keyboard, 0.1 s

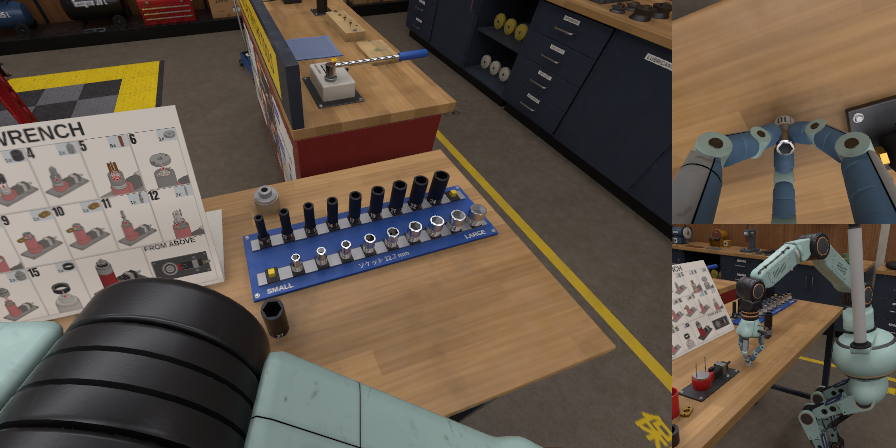R -420 543 29, -1 100 0, -87 -1 50, 9, tips 0 -11 146, 11 6 146, -11 6 146. Base. Camera 565, 0 75 66, 100 0 0

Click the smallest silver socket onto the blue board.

> d4 r8 w3 x9 thumb 0 3 -1 index -3 -1 -2 middle 3 -2 -2
